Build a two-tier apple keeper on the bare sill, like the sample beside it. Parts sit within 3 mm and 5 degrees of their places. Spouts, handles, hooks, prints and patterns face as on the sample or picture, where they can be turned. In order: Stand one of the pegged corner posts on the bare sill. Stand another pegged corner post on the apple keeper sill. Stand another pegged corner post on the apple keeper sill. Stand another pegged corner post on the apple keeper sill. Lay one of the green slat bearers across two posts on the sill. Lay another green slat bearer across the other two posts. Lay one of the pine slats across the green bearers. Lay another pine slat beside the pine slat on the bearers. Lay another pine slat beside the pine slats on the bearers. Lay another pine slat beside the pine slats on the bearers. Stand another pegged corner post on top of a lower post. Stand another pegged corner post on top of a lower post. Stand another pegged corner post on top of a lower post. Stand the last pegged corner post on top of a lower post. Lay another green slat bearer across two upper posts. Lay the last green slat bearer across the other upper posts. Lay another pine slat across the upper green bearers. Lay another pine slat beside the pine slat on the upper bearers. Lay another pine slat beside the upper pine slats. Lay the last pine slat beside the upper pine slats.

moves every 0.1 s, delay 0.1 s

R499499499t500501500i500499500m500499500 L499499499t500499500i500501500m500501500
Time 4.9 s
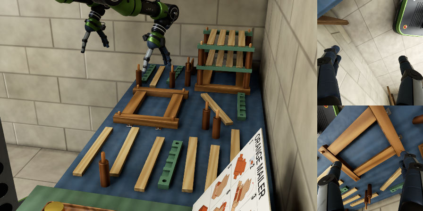C526 R500629618500600500570500572126t500425646i512574647m488574647e456543572 L421630695500600500430500428126t500575645i512426647m488426647e376543649

R499498499500498500500t500509500i500491500m500491500 L499500497500497500500t500491500i500509500m500509500
R499498500500495500500t500512500i500488500m500488500 L498501495500493500500t500488500i500512500m500512500
R497499500500488500500t500511500i500489500m500489500 L497504491500483500500t500489500i500511500m500511500
R496500499501481500500t500510499i500490499m500490499 L496507485501473500500t500489500i500511500m500511500
R493500499501472499500t500511500i500489500m500489500 L494509478501462500500t500489500i500511500m500511500
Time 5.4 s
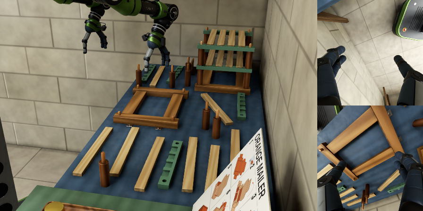C526 R500630619500600500561500579103t500439646i512559647m488559647e455543573 L421631693500600500442500418104t500561646i512440647m488440647e375545648

R491499498501464499500t500511500i500489500m500489500 L490508471501455500500t500489500i500511500m500511500
R488496498500457499500t500512500i500488500m500488500 L486503465500453499500t500489500i500511500m500511500
R485492496500453499500t500511500i500489500m500489500 L481498461500454499500t500489500i500511500m500511500
R481487493499453499500t500511500i500489500m500489500 L477491457499457499500t500489500i500511500m500511500
R477483490499455500500t500511500i500488500m500488500 L474486453499460499500t500489500i500511500m500511500
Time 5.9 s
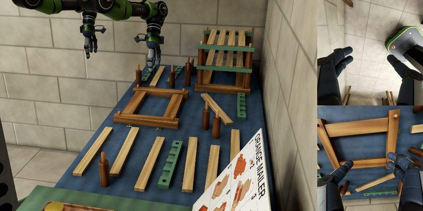C526 R496628618500600501508499600069t500456646i512543647m488543647e444552569 L415632680500600501501501400070t500544646i512457647m488457647e358561633

R475480489499459500500t500512500i500488500m500488500 L470481449499462499500t500489500i500512500m500512500
R475480488499463500500t500503500i500498500m500498500 L467478446499464500500t500499500i500501500m500501500
R476481488499468500500t500511498i500492499m500492499 L465476444499465500500t500492498i500506499m500506499
R477484488499472500500t500502499i500498499m500498499 L465476444499467500500t500495500i500505500m500505500
R480491490500476500500t500510498i500492499m500492499 L467480448500470500500t500493499i500506499m500506499
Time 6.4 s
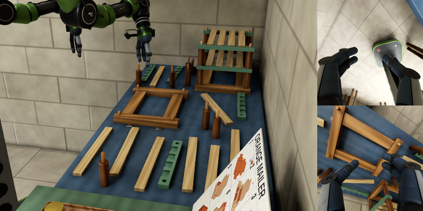C526 R486620614500600500458500591044t500469645i512531646m488531646e431562558 L402624659500600500550500413049t500533645i512467646m488467646e337570609

R482499491500480500500t500499500i500500501m500500501 L470486454500475500500t500485497i500512498m500512498
R487507493500485500500t500506500i500496500m500496500 L477496464500481500500t500497500i500503500m500503500
R491512496500490500500t500497501i500501500m500501500 L484506475500487500500t500503501i500499501m500499501
R496512498 L491511486500492500500
R498510499 L495511493
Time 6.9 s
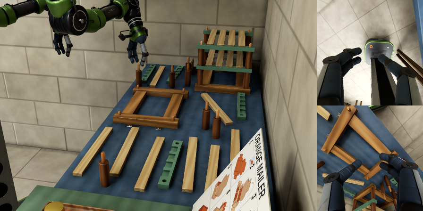C526 R481623612500600500440500580041t500471645i512529646m488529646e426565552 L393623645500600501571500429041t500529645i512472647m488472647e323570594

L497508497
Li500499500m500499500
L499501499
hold
hold
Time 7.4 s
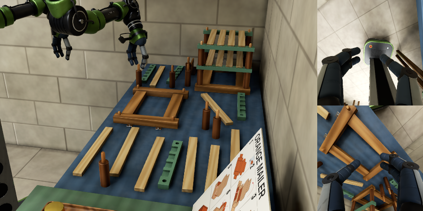C526 R481624612500600500440500580043t500469645i512530646m488530646e426565552 L393625645500600500572500430043t500531646i512470647m488470647e322570593

hold
hold
hold
R499499498
L499499498
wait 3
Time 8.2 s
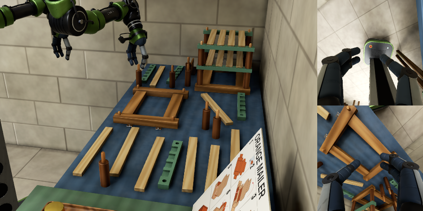C526 R481624612500600500440500580043t500469645i512530646m488530646e426565551 L393625644500600500572500430043t500531646i512470647m488470647e322570592

hold
B502500497
B508501490
B516501481
B525501471
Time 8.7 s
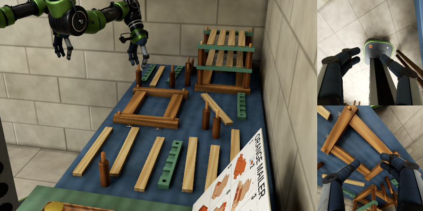C526 R484623610500600500442500582043t500469645i512530646m488530646e428565552 L397624645500600501570500428043t500531646i512470647m488470647e325570596

B533501461
L503501502 B540501453
B545501446
B550501440
B554501435
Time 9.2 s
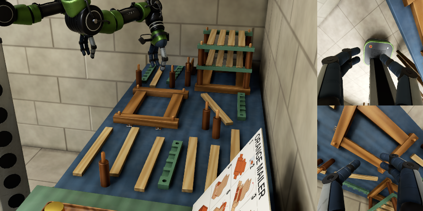C526 R509624602500600500458500591043t500469645i512530646m488530646e443565554 L430625652500600500556500417043t500531646i512470647m488470647e350570616

B557501432
B558500430
B559500429
B559500429
B557501431
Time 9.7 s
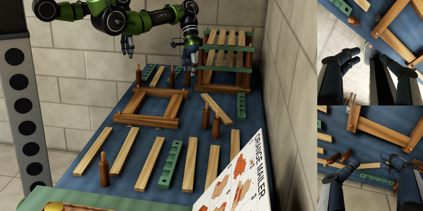C526 R541624582500600500483500599043t500469645i512530646m488530646e464565553 L477625651500600500532500405043t500531646i512470647m488470647e391570637

B554501435
B549501441
B544501447
B538501454
B532501462
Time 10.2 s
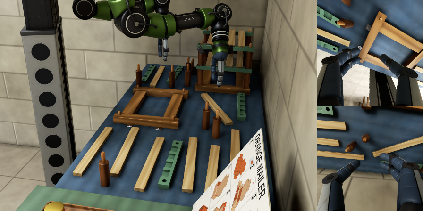C526 R560624561500600500503500600043t500469645i512530646m488530646e478565548 L512625641500600500513500401043t500531646i512470647m488470647e421570644

B524501471
B516501481
B508500491
hold
hold
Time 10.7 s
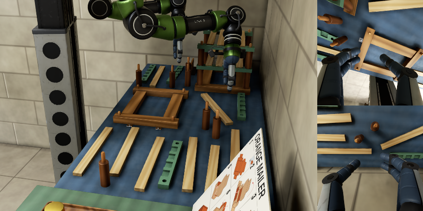C526 R567624552500600500511500599043t500469645i512530646m488530646e485565545 L525625636500600500505500400043t500531646i512470647m488470647e437569646

hold
hold
hold
hold
hold
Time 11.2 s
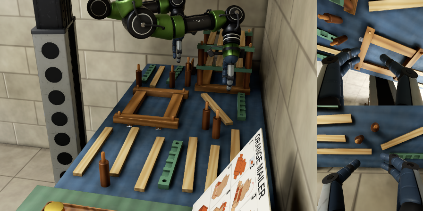C526 R567624552500600500511500599043t500469645i512530646m488530646e486565545 L525625636500600500505500400043t500531646i512470647m488470647e438570646

hold
hold
R496500501500496500500
R494501502500490500500t500504500i500497500m500497500
R489503504500479500500t500502500i500498500m500498500
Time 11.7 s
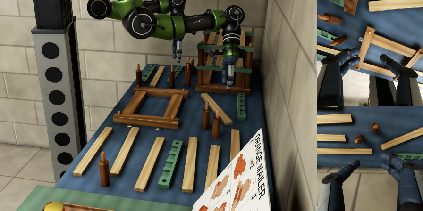C526 R566624552500600500507500600042t500470645i512530646m488530646e485566545 L525625636500600500505500400043t500531646i512470647m488470647e438570646

R483505506500469500500t500505499i500496500m500496500
R476507509500458499500t500500501i500501500m500501500
R471508511499449498500i500500501m500500501
R470510512498446497500t500499500
R470513512496446496500
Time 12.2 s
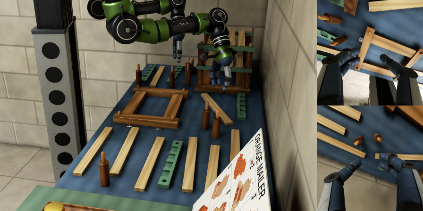C526 R558627556501600500452501587039t500472646i512528647m488528647e468570541 L525625636500600500505500400043t500531646i512470647m488470647e438570646

R474517511495452495500i500499500m500499500
R478521509495460495500
R484523506496472496500
R490524504498483497500
R494520502
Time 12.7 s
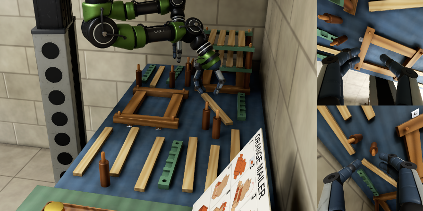C526 R550635559507600495415509551038t500472645i512527647m488527647e453570535 L525625636500600500505500400043t500531646i512470647m488470647e438570646

R497514501500496499500
hold
hold
hold
hold
R499505500
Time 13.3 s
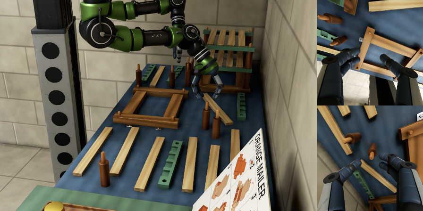C526 R549639559508600495413510548038t500472645i512527647m488527647e452570535 L525625636500600500505500400043t500531646i512470647m488470647e438570646

R500512500
R501524500500501499500
R501535500
R500546500
R499552500
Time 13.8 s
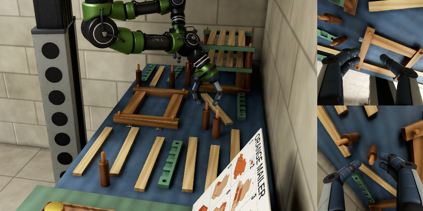C526 R550649559509599495413510549038t500472645i512527647m488527647e455570536 L525625636500600500505500400043t500531646i512470647m488470647e438570646

R499550500500500500500
R498543500
R498531500
R498520500
R499510500
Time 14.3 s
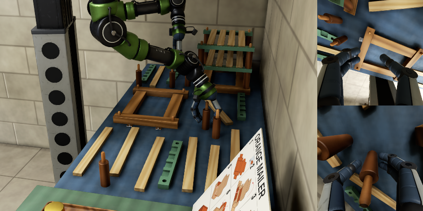C526 R550666559509599495413510549038t500472645i512527647m488527647e461570539 L525625636500600500505500400043t500531646i512470647m488470647e438570646

hold
hold
hold
R500500499t500503501i500495500m500495500 L500500504i500501500m500501500
R500501499t500504501i500494500m500494500 L500501508t500496499i500503499m500503499
Ri500494500m500494500 L500503516t500498500i500502500m500502500
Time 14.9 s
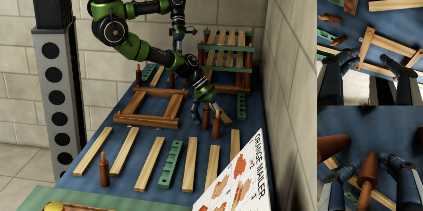C526 R550667559509599495413510549035t500473645i512525647m488525647e462570539 L525625636500600500505500400043t500531646i512470647m488470647e438570646

Rt500505500i500494500m500494500 L501505524t500496499i500503499m500503499
Rt500506500i500494500m500494500 L502507535t500501500i500500501m500500501
Rt500506500i500494500m500494500 L503508544499500500500t500501500i500500501m500500501
Rt500502499i500498499m500498499 L505510551499499499500i500500501m500500501
R499499500t500509496i500493497m500493497 L508511554498498499500
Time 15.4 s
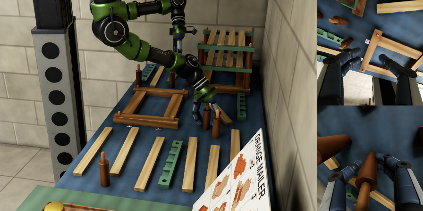C526 R550667559509599495413510549023t500478646i512519648m488519648e462570539 L526627648500600499505499400039t500529645i512472647m488472647e443570645

R499495500t500518492i500487494m500487494 L512511554498495499500i500500499m500500499
R499488500t500523490i500482493m500482493 L517510550497492499500
R497479500 L522509542496489499500
R494471501501500501500t500520491m500482493 L526508534496487499500
R484467502502499503500 L525511525496487500500
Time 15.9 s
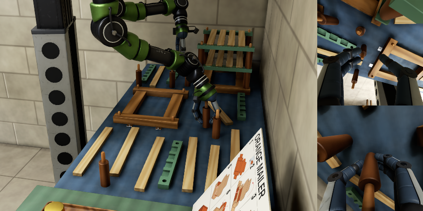C526 R550665559509599495413510549020t500481644i512518646m488518647e460570539 L532632667502600495513495401039t500529645i512472646m488472646e452570648

R473466503503499506500t500520492 L521514517497489500500
R458469505503499506500 L514516510497492500500
R448472506503500506500 L509515505
R443478506 L504511502
R444484505501500502500 L501507501500499500500
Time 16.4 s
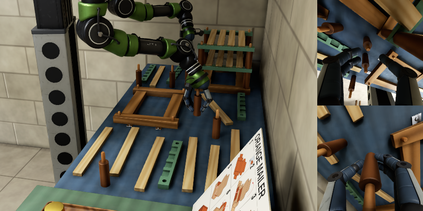C526 R538652561503600498413503548020t500481644i512518646m488518647e448570532 L541637674503599490526490404039t500529645i512472646m488472646e461570653

R451494504500500500500 L499504500
R460502504500500499500
R473511503
R484516502500500499500
R491516500
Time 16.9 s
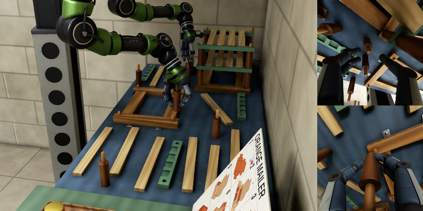C526 R519650564503600499413503548020t500481644i512518646m488518647e438567522 L541639674503599490527490404039t500529645i512472646m488472646e462569654

R496512500
hold
hold
hold
R499500499
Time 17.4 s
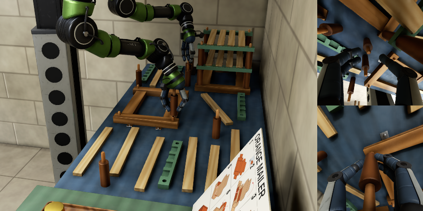C526 R518654564503600499413503548020t500481644i512518646m488518647e438568522 L541639674503599490527490404039t500529645i512472646m488472646e462569654

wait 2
R498502500 L500505499501500500500
R497504500 L499511499
R497506500 L499523498
R498508500 L499534498
R499510500 L500545499
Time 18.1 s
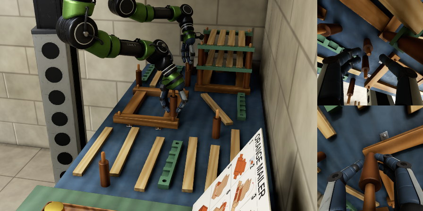C526 R517656564503600499413503549020t500481644i512518646m488518647e439568522 L541644674502600491527491404039t500529645i512472646m488472646e463569654

R499513500 L500551499
R499516500 L499550499
R499520500 L498543500
R499522499 L498531499501500499500
R499521499 L499520500
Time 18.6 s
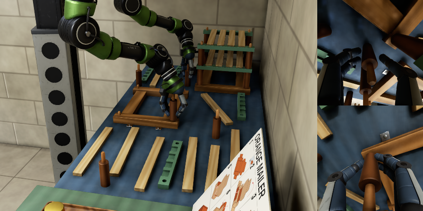C526 R517661564503600499413503548019t500481644i512518646m488518646e440568524 L541663674502600491527490404039t500529645i512472646m488472646e470567659

R498519499
R498517499
R498514499
R498509499
R498505499
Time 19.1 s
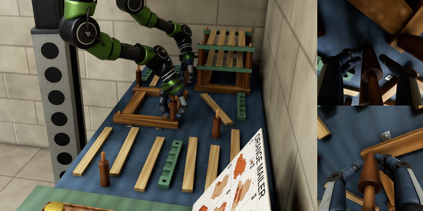C526 R517661564503600499413503548019t500481644i512517646m488518646e440568524 L541667674503600492527491404039t500529645i512472646m488472646e471567659

R498502499
R499502499
hold
hold
hold
R499502499t500511496i500491497m500491497 L499501499t500496500i500504500m500504500
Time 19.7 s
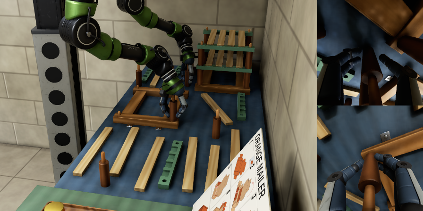C526 R517661564503600499413503548019t500481644i512517646m488518646e440568524 L541667674503600492527491404039t500529645i512472646m488472646e471567659

Rt500501500i500499500m500499500
Rt500498500i500501500m500501500 L499501499t500496500i500504500m500504500
R499501499t500497500i500503500m500502500 Lt500496500i500504500m500504500
R499496499t500497500i500504500m500503500 Lt500496500i500504500m500504500
R499488499t500492500i500509500m500509500 Lt500496500i500504500m500504500
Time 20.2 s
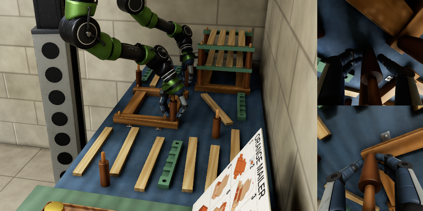C526 R517661564503600499413503548025t500478645i512520646m488521646e440568524 L541667674503600492527491404029t500524645i512477646m488477646e471567659

R499475499i500510500m500510500 Lt500496500i500504500m500504500
R498463499500501500500t500494501i500507500m500507500 Lt500496500i500504500m500504500
R496456497500503500500 L499496500t500500501i500500501m500500501
R492455493500508501500 L499493500t500492497i500506498m500506498
R485461483501521502500t500499500 L499486500t500484493i500512495m500512495
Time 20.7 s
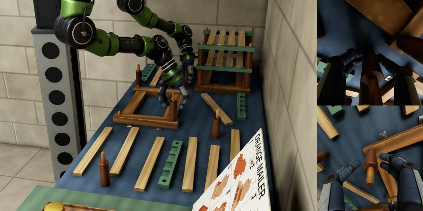C526 R516647563503600499414503551043t500470646i512530646m488530647e436567520 L541667674503600492527491404024t500521646i512480647m488480647e471567659

R477468470501534504500 L497480500t500478490i500517493m500517493
R472479456501548505500 L494471500500501499500t500481492
R471487446500558506500 L489465501501503498500t500481492i500518493m500517494
R476494439498563506500 L483460500502505497500
R482498436497564506500 L479457499502506496500
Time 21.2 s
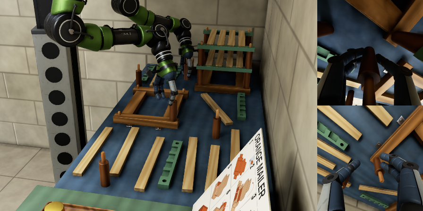C526 R507638546496600501462498592043t500469645i512530646m488530647e428565521 L538655674505600492524491403020t500518644i512481646m488481646e463569654

R487501435496561505500 L479456496502506496500
R490503436496558505500 L482457491503506497500
R489503436495554504500 L486461482504506498500
R488503436495552504500 L490466473504506499500
R483502435494550504500 L493473464504505500500
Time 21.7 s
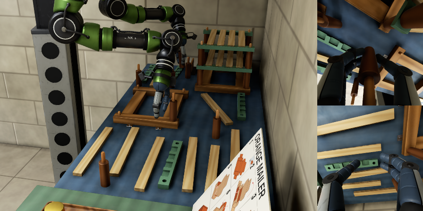C526 R502639521491600502540502592043t500469645i512530646m488530647e429567537 L532639670509600496516495401020t500518644i512481646m488481646e450570647

R479501435494548503500 L495481456504505501500
R471499436494545502500 L496491449504505502500
R464496437494542501500 L497500446503504503500
R456494440495538500500 L498510447502502503500
R450492443495535500500 L501517451500499503500
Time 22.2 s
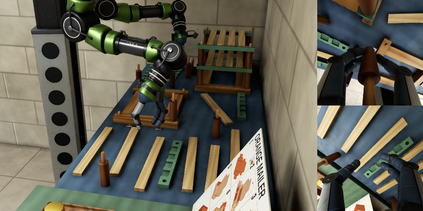C526 R492638498489599502583508555043t500469645i512530646m488530647e437568546 L531635653506600501510501401020t500518644i512481646m488481646e444570645

R445492447495531500500 L504525459498493502500
R443492450495528500500 L506530467497489502500
R444494455496525500500 L507533477496487502500
R447498460496522500500 L506533486496488501500
R457505469497517501500 L504529493497491501500
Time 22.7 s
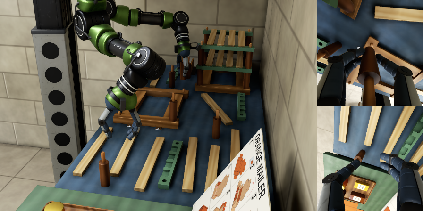C526 R469635476492600501599508513043t500469645i512530646m488530647e447569551 L533647637502600499523499403020t500518644i512481646m488481646e445570646

R467511478497512501500 L502523497
R480512486498507501500 L500515498499497500500
R489510493 L500509499
R495506497 L500504500
hold
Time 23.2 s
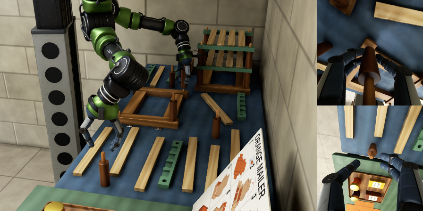C526 R460639470491600500600509501043t500469645i512530646m488530647e451569549 L533654636501600497528497404020t500518644i512481646m488481646e446570647

hold
hold
R499506500 L499502501
R499512500t500504499i500497499m500497499 L498504502501500500500
R499524501t500502500i500498500m500498500 L498506502
R499535501t500505499i500497499m500496499 L498508501
